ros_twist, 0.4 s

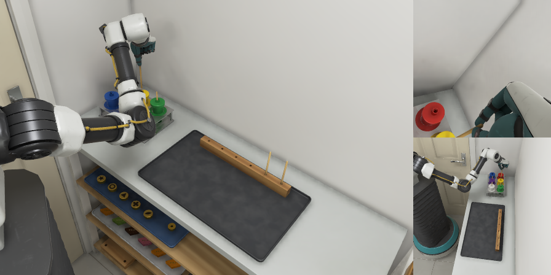R 543 -526 1091, 7 -1 -100, 92 -39 7, 0, tips 15 39 124, 17 55 125, 7 45 63, -10 43 56, -22 42 51. Base. Camera -626 -272 1815, 67 -31 -67, -37 -93 5

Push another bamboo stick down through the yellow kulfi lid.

twist: {linear: {x: 0.002, y: 0.001, z: -0.015}, angular: {x: 0.00, y: 0.00, z: 0.00}}
gripper: {position: 0.000}
thumb: {thumb_x: 0.002, thumb_y: 0.000, thumb_z: -0.001}
index: {index_x: 0.000, index_y: 0.000, index_z: 0.000}
middle: {middle_x: 0.000, middle_y: 0.000, middle_z: 0.000}
ring: {ring_x: 0.000, ring_y: 0.000, ring_z: 0.000}
little: {little_x: 0.000, little_y: 0.000, little_z: 0.000}
cmd_vel: {linear: {x: 0.000, y: 0.000}, angular: {z: 0.000}}
